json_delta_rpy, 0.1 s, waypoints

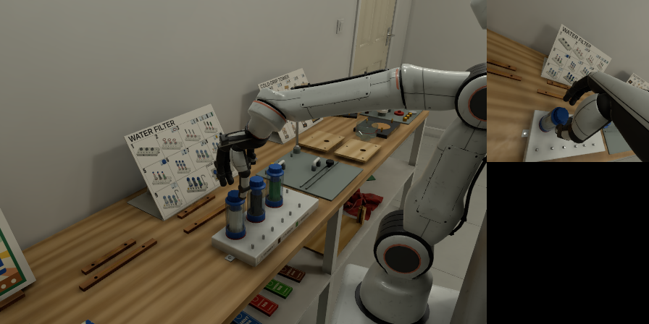R 507 -76 981, 1 0 -100, 80 -60 1, 64, tips 21 24 177, 34 109 178, 9 110 178, -14 57 94, -31 55 84. Base. Camera 121 780 1517, 35 -83 -44, -92 -39 0

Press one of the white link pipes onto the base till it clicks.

{"arm": {"position": {"x": 0.1, "y": 0.4, "z": -0.2}, "rotation": {"roll": 0.0, "pitch": 0.2, "yaw": 0.0}, "grip": 0.48, "thumb": {"thumb_x": -0.5, "thumb_y": 0.3, "thumb_z": 0.3}, "index": {"index_x": 0.2, "index_y": 0.5, "index_z": 0.0}, "middle": {"middle_x": 0.0, "middle_y": -0.1, "middle_z": 0.0}, "ring": {"ring_x": 0.0, "ring_y": 0.1, "ring_z": 0.0}, "little": {"little_x": 0.2, "little_y": -0.1, "little_z": 0.1}}, "base": {"forward": 0.2, "left": 0.6, "turn_left": 0.0}}
